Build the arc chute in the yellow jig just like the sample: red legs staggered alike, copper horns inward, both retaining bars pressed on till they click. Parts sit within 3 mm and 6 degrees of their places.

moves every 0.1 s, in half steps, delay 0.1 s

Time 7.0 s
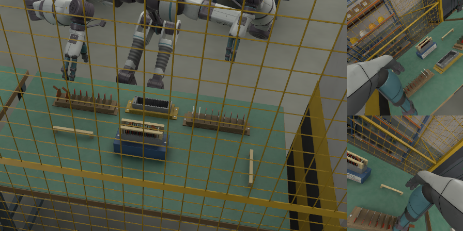C546 R410789601500600501466500406119t521486652i530630654m506630655e347778705 L582768619500600500534500594119t521514652i530370654m506370654e634794710

hold
B501502501
B505506504
B511512508
B516518512
B520524516
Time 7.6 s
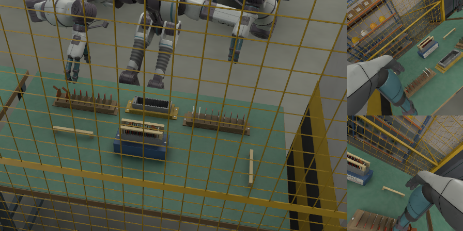C546 R415789597500600500467500406119t521486652i530630654m506630655e349778700 L586767618500600500532500595119t521514652i530370654m506370654e636794708

B523528519
B526532521
B529534523
B530536524
B530536524
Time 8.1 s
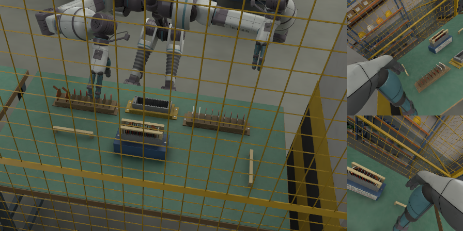C546 R442789573500600500474500403119t521486652i530630654m506630655e367778674 L611768607500600500525500597119t521514652i530370654m506370654e653794702

B530536523
B528534523
B526531521
B523527518
B519523515
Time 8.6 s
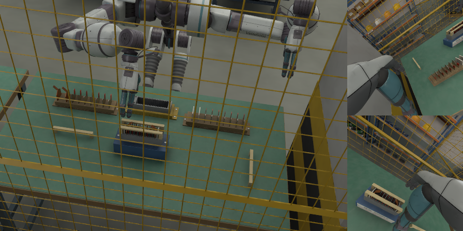C546 R474789550500600501483501402119t521486652i530630654m506630655e391778643 L640768598500600500517500599119t521514652i530370654m506370654e673794697

B514517512
B510511508
B505506504
hold
hold
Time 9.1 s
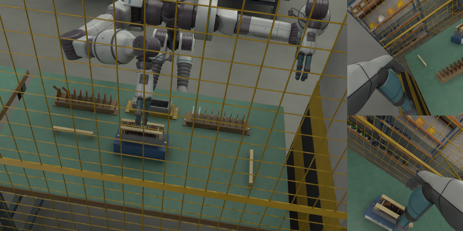C546 R487789542500600501486501401119t521486652i530630654m506630655e403778630 L651768595500600500514500599119t521514652i530370654m506370654e682794695

hold
hold
hold
R501498498 L501500498
R500490500e506508496 L499492502e499494502
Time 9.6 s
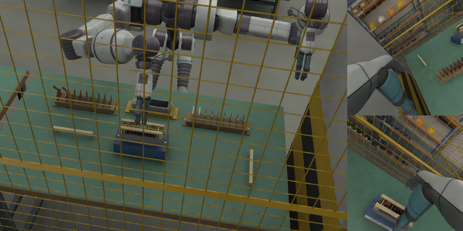C546 R486789542500600501486501401119t521486652i530630654m506630655e402778630 L650768596500600500514500599119t521514652i530370654m506370654e682794695

R499480502e511512494 L499480502e499484502
R499470502e515506495 L501470503e501472503
R501462503e517494496 L501462503e500462504
R502454501e519486497 L499454502e501452507
R500448500499500502500e521482496 L500448500e501442509
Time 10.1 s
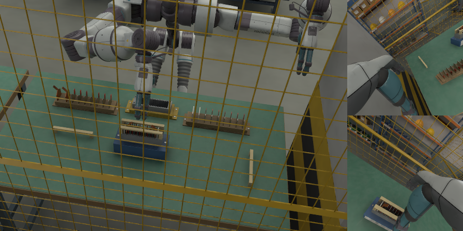C546 R486781543500600500486500401119t521486652i530630654m506630655e406779629 L650761596500600500514500599119t521514652i530370654m506370654e682788695

R500448500e518476499 L500448500498500499500e501444509
R500452500e515472500 L500452500e501450509
R500456500e513470501 L500456500e501452507
R500458500e510470502 L500458500e501452507
R500460500e510470502 L500460500e501456507
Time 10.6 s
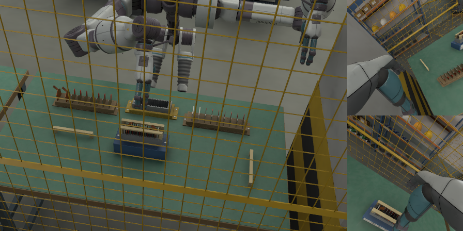C546 R486768543500600500486500401119t521486652i530630654m506630655e410772629 L650747596500600499514500599119t521514652i530370654m506370654e683773697

R500454500e512468503 L500456500e501452507
R500452500e512466503 L500452500e501448509
R500452500e510464502 L499452502e501448509
R499458502e509468504 L499458502e501454509
R500458500e509468504 L502456501e501454509
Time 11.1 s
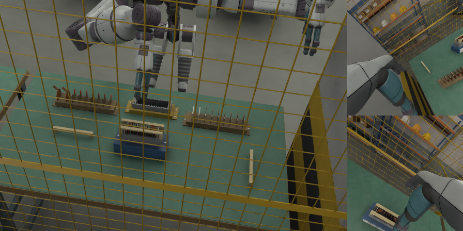C546 R486755543500600500486500401119t521486652i530630654m506630655e413763629 L650735596500600500514500599119t521514652i530370654m506370654e683759700

R502456501498500499500e510464506 L500456500499500502500e501452509
R502452501e510462506 L500454500e502446512
R499450502e515462506 L500452500e501442513
R499452502e514460508 L500456500e501440513
R500456500e514462508 L498464495e502436516
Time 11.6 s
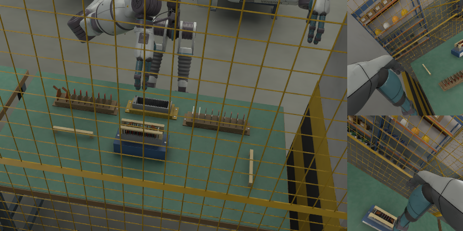C546 R486742543500600499486499401119t521486652i530630654m506630655e416753631 L650721597499600498514502599119t521514652i530370654m506370654e683744703

R501462498e516466509 L498468495e501438518
R501468498e517470511 L501464498e503440520
R501472498e516472515 L501470498e503444520
R499486497502500501500e516484513 L501480498500500500500e501454518
R499502497e517504505 L500496496e501472509
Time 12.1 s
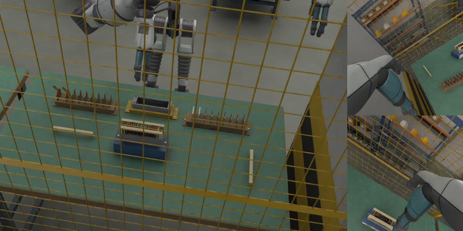C546 R486733542500600499486499401119t521486652i530630654m506630655e420744634 L650713596500600500514500599119t521514652i530370654m506370654e684726708

R499512497e512516498 L499506493
L500504496500500500500
hold
hold
R500494504
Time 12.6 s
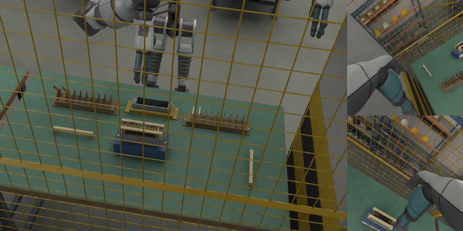C546 R486735542500600500486500401119t521486652i530630654m506630655e423746634 L650713595500600500514500599119t521514652i530370654m506370654e684723709

Lm500501500
Li498500500m500515501
Li495500500m500553484
Li493500499m502570455
Li494500499m503555446
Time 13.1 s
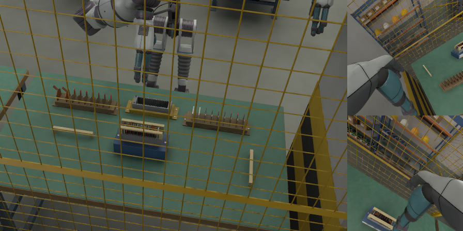C546 R486735542500600500486500401119t521486652i530630654m506630655e423746634 L650713595500600500514500599104t521514652i527371653m505406648e684723709

Lm502524459
hold
Lm500502492
Lm500500494
hold
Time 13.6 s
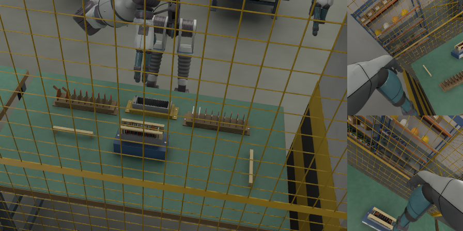C546 R486734542500600500486500401119t521486652i530630654m506630655e423746634 L650713596500600500514500599085t521514652i522371653m508446596e684723709

Ri498500500m500490500
Ri496500500m500463493
Ri493500499m501435468
Ri493500499m502438450
Rm503463448
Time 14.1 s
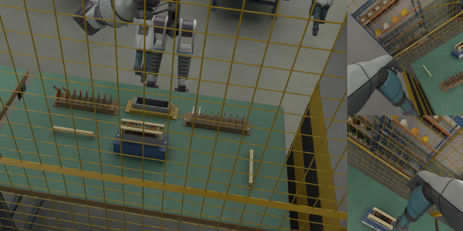C546 R486734542500600500486500401096t521486652i524629653m505577636e423745634 L650713596500600500514500599085t521514652i522371653m508445593e684723709

Ri498500500
Rm501498488
Rm500499496
Rm500500498
Rt500501500i500499500 Lt500499500i499508502
R496504505t500505501i500496501 L496506499t500495501i499512502
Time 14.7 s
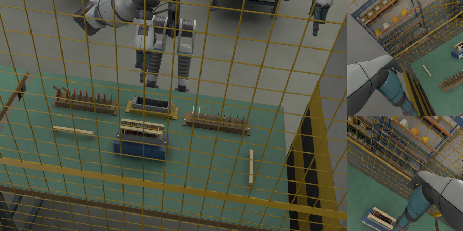C546 R486734542500600500486500401085t521486652i521629653m508554594e423745634 L650713596500600500514500599085t521514652i522371653m508445593e684723709

R488512508t500508501i500493501 L493514497t500492501i500514501
R476524516t500510501i500491501 L487528495t500490501i500512500
R466534525t500510501i500490501 L481542493t500490500i500511500
R453546535t500510500i500490500 L473558491t500490500i500510500
R445556540t500511500i500489500 L468568489t500489500
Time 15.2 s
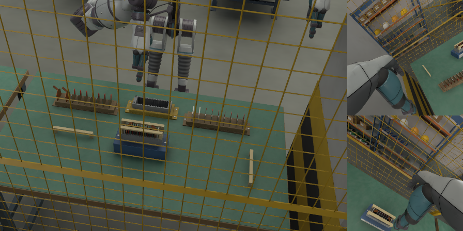C546 R482739546499600500486500401069t522497653i521618654m508555593e417751637 L648719595500600500514500599064t522503653i521389654m508445593e684730707

R434564547503502499500t500511500i500489500 L462578487t500489500i500506500
R426572554t500511500i500494500 L458588487t500489500
R420580560t500504500i500494500e416562570 L454598486t500492500i501510500m501500499
R416584565t500503500i500495500e411562581 L452604485t499500500i500501500m501500500
R410588567500500500500i500497500e411562592 L450608484t500499500
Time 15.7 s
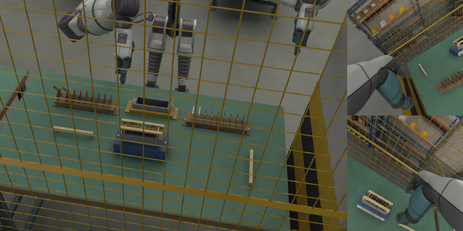C546 R464757559500600500485500401047t522512653i521605654m508555593e398767651 L638742591500600500514500599044t522487653i522400654m508445593e681753700

R410596569t500513499i501487499m500500498e412562600 L448614484t500499500e487560501
R407594570t500501500i500499500m501500500e415552610 L447616481500502500500
R404594571t499500500e417544620 L447618483
R406596572m500500501e421534628 L447616483
R407596570503502499500t500498500e428522631 L449614482
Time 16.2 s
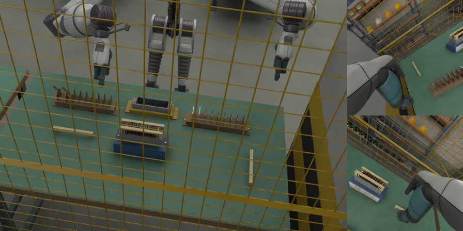C546 R439782578500600499485499401040t522517653i522599654m509555592e375782679 L624772586500600500514500599043t522486653i521399654m509445593e677771700

R410590567i500501500 L449612482
R413588566 L450610484
R419584562 L454604486
R425576558500500500500 L458594485
R432570552 L462584487
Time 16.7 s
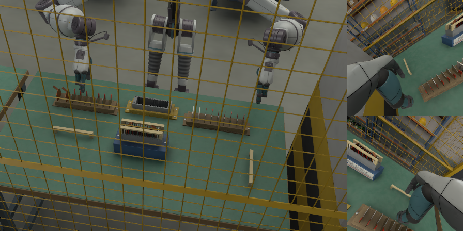C546 R416806596500600500484500401043t522515653i521601654m508555593e357784714 L610802582500600500514500599043t522486653i521399654m509445593e671785700

R438564546 L466578488
R450554538 L472568489
R459548531e478464554 L476558490
R469538522 L483544493
R481526514 L491532496
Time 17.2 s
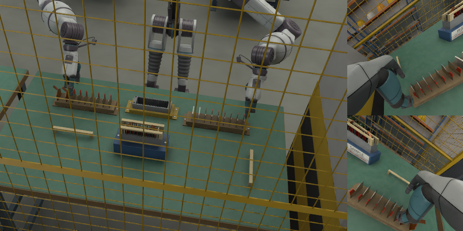C546 R401823608500600500484500401043t522515653i521601654m508555593e349776736 L602822579500600500514500599043t522486653i521399654m509445593e665796698

R491512507 L496514499
hold
hold
hold
hold
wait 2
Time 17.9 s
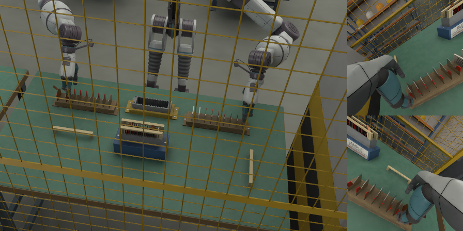C546 R398826610500600500484500401043t522515653i521601654m508555593e348774739 L600826578500600500514500599043t522486653i521399654m509445593e663799699

R500504500 L501504498
R499508502 L503510499
R499516504 L504516500
R500522504499502502500 L504520500
R500526504 L503524497
R499526502 L503526497
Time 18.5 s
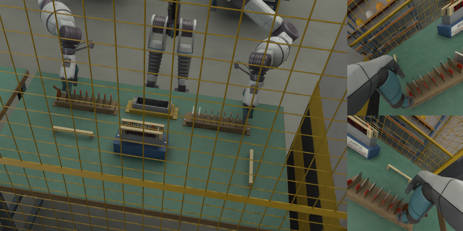C546 R398829611500600500484500401043t522515653i521601654m508555593e349775740 L601829578500600500514500599043t522486653i521399654m509445593e663799700

R499526502 L503526499
R500524500 L500524500
R500518500 L500516500
R500510500 L500510500
R500506500
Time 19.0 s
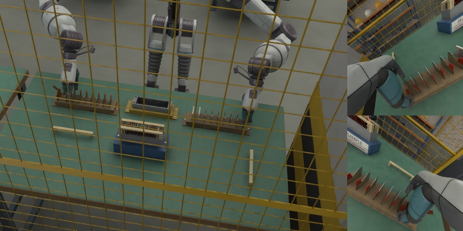C546 R398836611500600500483500401043t522515653i521601654m508555593e349777740 L602836578500600500515500599043t522486653i521399654m509445593e662802701

R500502500
L500500500
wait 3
Rt500504500i500496500 Lt500496500i500504500
Rt500507500i500493500 Lt500493500i500507500
Rt500510500i501490500 Lt500490500i501510500
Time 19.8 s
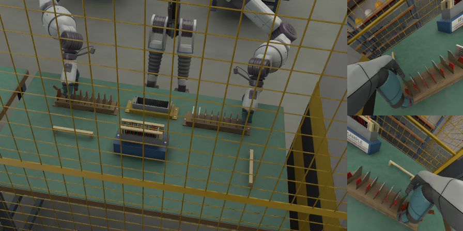C546 R398836611500600500483500401042t522515653i522600654m508555593e350777740 L602836578500600500514500599042t522485653i521400654m509445593e662802701

Rt500511500i501490500 Lt500489500i501510500
Rt500502500i500497500m500500499 Lt500498500i500502500m500500499
Rt500504499i500496499m500499496 Lt500496499i500504499m500501496
hold
Rt500507499i500494499m500500496 Lt501494499i501506499m500500496
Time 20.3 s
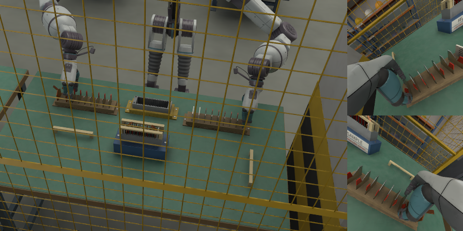C546 R398836611500600500483500401030t522523653i522592655m508554591e349777740 L602836578500600500514500599030t521477653i522408654m509445591e662802701

Rm500500496 Lm500500496
Rm500500496 Lm500500496
Rm500500496 Lt500494500m500500496
Rm500500496 Lm500500496
hold
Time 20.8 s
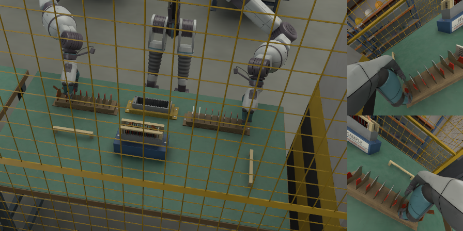C546 R398836611500600500483500401029t521524653i522591654m508554585e350777740 L602836578500600500514500599028t522476653i522409654m509446585e662802701

Rm500500497 Lt500497500i500503500m500500499
Lt500500499i500499500m500500502
Rm500501498 Lt500501500
Li500499500
Lt500501500i500499500
Lt500501500
